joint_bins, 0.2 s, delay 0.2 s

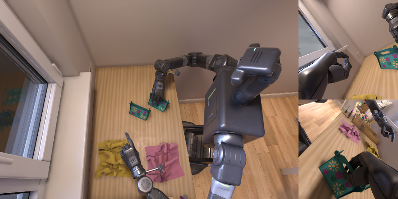R joints 25 42 -29 121 81 -84 -49, 327 -136 880, 6 5 -100, -13 99 4, 2, tips 19 43 123, 21 64 126, 4 57 124, -12 55 120, -27 84 109. L joints 6 66 -20 113 140 -21 -80, 440 215 958, 45 -55 -70, -45 54 -71, 0, tips 33 -78 94, 29 -110 122, 5 -40 64, -10 -38 58, -22 -38 55. Torso joints 309. Base. Camera 329 373 1861, 5 -44 -90, -98 -19 3

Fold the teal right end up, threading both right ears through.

128 128 128 128 128 128 128 129 127 119 128 128 136 128 128 137 128 128 139 129 128 132 126 128 128 128 128 128 128 128 0 128 128 128 128 128 128 128 128 128 128 128 128 128 128 128 128 128 128 128
